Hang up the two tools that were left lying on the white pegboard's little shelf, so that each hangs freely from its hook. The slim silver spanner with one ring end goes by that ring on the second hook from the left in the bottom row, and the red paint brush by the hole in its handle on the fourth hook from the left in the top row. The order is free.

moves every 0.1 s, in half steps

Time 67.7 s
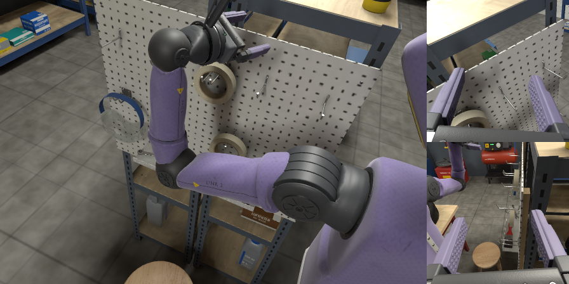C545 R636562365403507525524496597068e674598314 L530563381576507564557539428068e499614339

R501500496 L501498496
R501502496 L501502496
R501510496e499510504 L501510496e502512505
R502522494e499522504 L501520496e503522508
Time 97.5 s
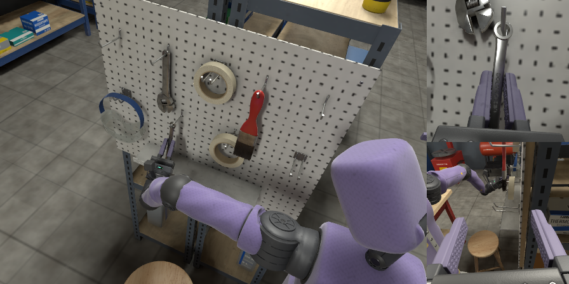C545 R637612365403507525524496597068e676650316 L489671415521450584597503477012e500649349

L508504507515490495500e522528521
L507504509510492495500
L506504511505496498500
L506502507503498499500
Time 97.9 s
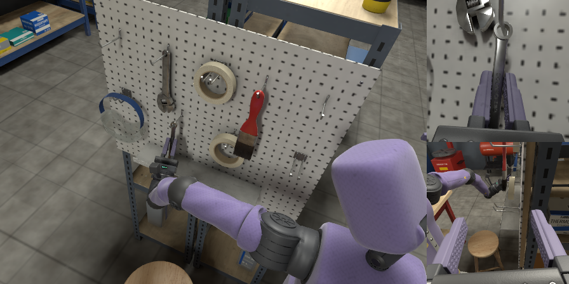C545 R637612365403507525524496597068e676650315 L491672418515443581599502483012e504654353

hold
hold
L501500498500500500518
hold
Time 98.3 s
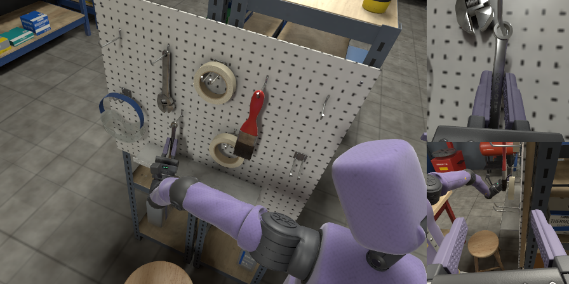C545 R637612365403507525524496597068e676650316 L491673418515442580599502484019e504655354

hold
hold
L502496494
L497496473
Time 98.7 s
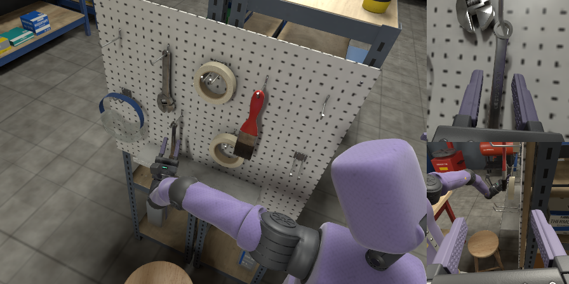C545 R637612365403507525524496597068e676650316 L491673417514442580599502484030e504655353

L492498448e477484472
L489498427500500500500e470480461
L487496416500500500538e472478461
L489496423
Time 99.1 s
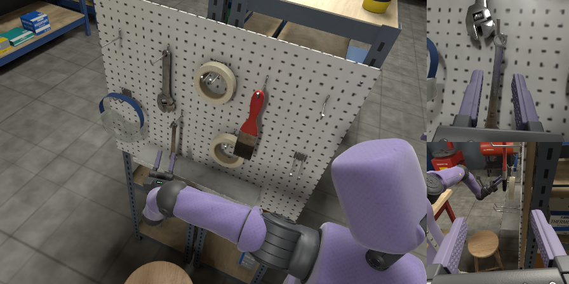C545 R636612365403507525524496597068e676649315 L488673402513443581599501484031e498650346

L492496441
L496496466
L499498485
hold
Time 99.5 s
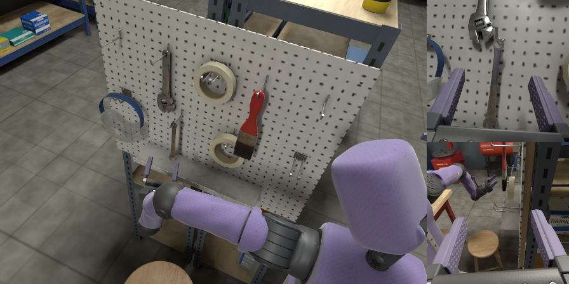C545 R636612365403507525524496597068e676649316 L487673396514443581599502484068e496648343

hold
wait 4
L501500498
hold
L501498498
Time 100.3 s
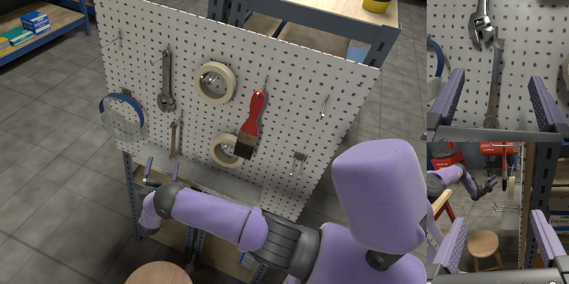C545 R636612365403507525524496597068e676650316 L487673396514443581599502484068e497649344

hold
hold
hold
hold
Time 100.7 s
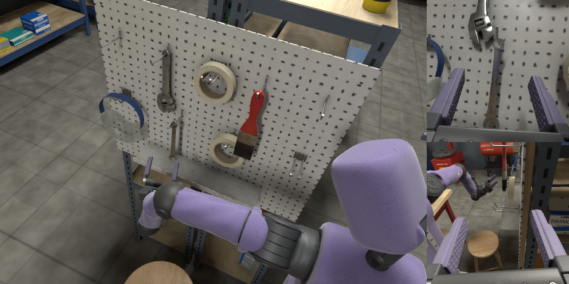C545 R636612365403507525524496597068e676650316 L487673396514443581599502484068e497649344

hold
hold
hold
hold
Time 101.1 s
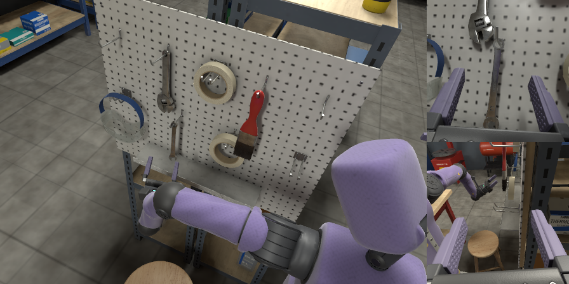C545 R636612365403507525524496597068e676650316 L487673396514443581599502484068e497649344

done
